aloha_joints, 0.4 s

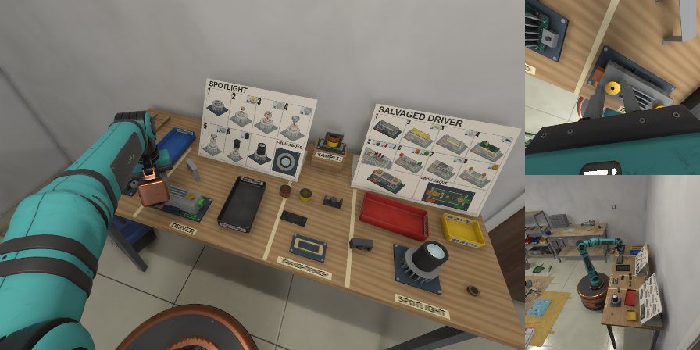R joints -50 -10 116 0 73 169, 375 371 76, 0 0 -100, 88 -48 0, 30. Base. Camera 158 -193 674, 56 40 -73, 60 -80 2
[-0.870, -0.168, 2.028, -0.002, 1.278, 2.945, 0.27, 0.000, 0.000, 0.000]

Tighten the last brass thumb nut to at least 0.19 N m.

[-0.868, -0.167, 2.028, 0.002, 1.280, 2.069, 0.27, 0.000, 0.000, 0.000]
